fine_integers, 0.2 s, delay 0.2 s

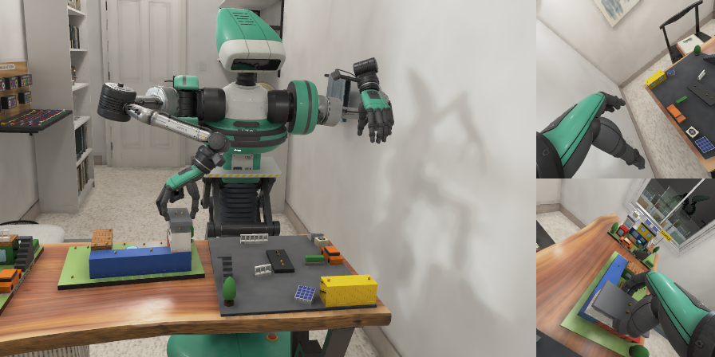R 454 -226 915, 2 -2 -100, 9 -100 2, 51, tips 15 13 124, 24 79 125, 6 79 125, -10 42 56, -22 42 51. L 361 328 1125, 0 -1 -100, -100 1 0, 96, tips 15 12 123, 21 -106 124, 4 -106 125, -13 -107 122, -28 -104 102. Base. Camera 1654 -231 1336, -95 19 -25, 19 98 5
45450,-22564,91515,31187,1448,277,5116,1489,1309,12431,2369,7919,12523,633,7932,12516,-998,4228,5603,-2172,4180,5085,36051,32807,112543,22077,-22310,97,9600,1504,1199,12309,2111,-10566,12423,402,-10620,12530,-1256,-10690,12154,-2815,-10437,10222,0,0,0

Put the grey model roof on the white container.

45480,-22674,90729,31298,1460,-400,3615,1540,2827,12246,2355,7115,12461,607,7103,12334,-1049,4180,5667,-2133,4181,5079,36042,32800,112556,22078,-22309,101,9600,1503,1199,12309,2111,-10566,12423,402,-10620,12530,-1256,-10690,12154,-2816,-10437,10222,2,-5,2
